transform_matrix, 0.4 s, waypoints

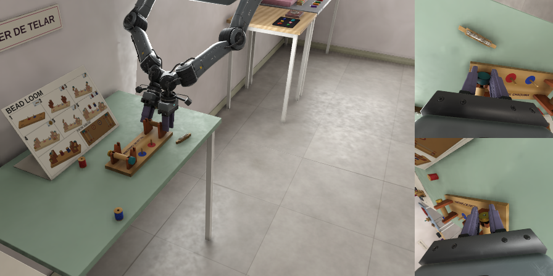R 600 -51 59, 63 2 -78, -78 -2 -63, 24. L 601 64 60, 13 1 -99, 99 2 13, 29. Base. Camera 1778 798 952, -75 -35 -57, -43 90 1
right matrix: 0.029 -0.777 0.629 0.600 -1.000 -0.024 0.016 -0.051 0.003 -0.629 -0.777 0.059; gripper: 0.024
left matrix: -0.020 0.991 0.131 0.601 1.000 0.019 0.009 0.064 0.006 0.131 -0.991 0.060; gripper: 0.029
base: 0.000 0.000 0.000

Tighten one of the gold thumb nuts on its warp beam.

right matrix: 0.022 -0.952 0.304 0.603 -1.000 -0.021 0.006 -0.053 0.001 -0.304 -0.953 0.059; gripper: 0.022
left matrix: -0.023 0.806 0.592 0.600 1.000 0.012 0.023 0.065 0.011 0.592 -0.806 0.059; gripper: 0.027
